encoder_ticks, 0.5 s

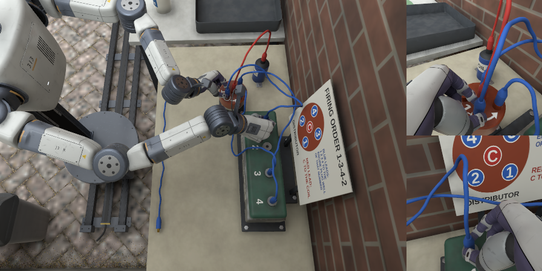R joints 74 20 -58 49 47 -47 70, 844 -154 166, 33 54 -77, 87 -49 3, 3, tips 15 34 124, 16 59 125, 6 45 63, -10 43 56, -22 42 51. L joints 84 -5 -92 60 33 -96 154, 717 -37 148, 63 -15 -76, -25 -97 -1, 4, tips 17 -32 124, 16 -58 125, 6 -45 63, -10 -43 56, -22 -42 51. Torso joints 624. Base. Camera 666 -543 1031, -3 36 -93, 100 0 -3
2887,2275,1388,2607,2587,1512,2840,3,15,34,124,16,59,125,6,45,63,-10,43,56,-22,42,51,3005,1991,1003,2727,2427,960,3799,4,17,-32,124,16,-58,125,6,-45,63,-10,-43,56,-22,-42,51,624,0,0,2048

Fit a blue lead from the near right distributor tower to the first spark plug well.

2889,2247,1385,2545,2600,1521,2805,0,19,60,113,21,33,112,6,45,62,-11,43,56,-21,42,51,2988,1976,1001,2692,2423,982,3795,0,19,-60,113,21,-32,113,6,-45,63,-10,-44,55,-21,-41,51,623,0,0,2048
